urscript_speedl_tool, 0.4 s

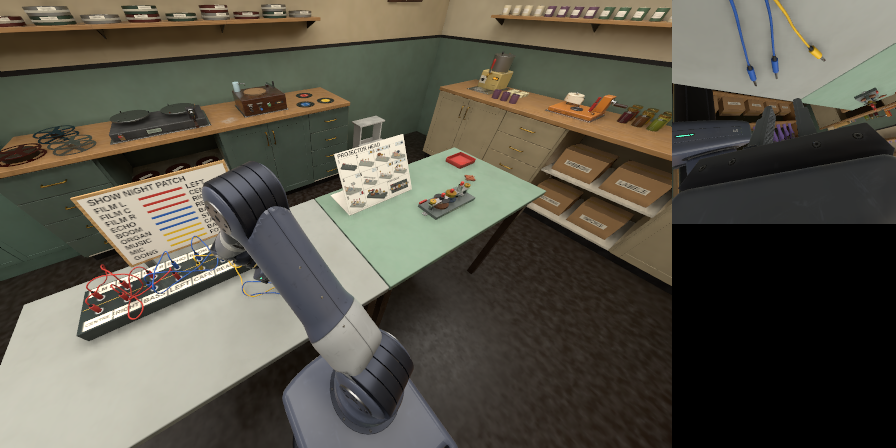R -140 636 404, 71 70 5, 1 -8 100, 29. Base. Head -31 45. Camera 762, 0 71 71, 100 0 0

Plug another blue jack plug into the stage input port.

speedl(in_tool([0.081, -0.073, 0.062, 0.57, -0.20, 0.27]), a=5)
rq_move(188)
set_base([0.000, 0.000, 0.000])
set_head([0.00, 0.00])
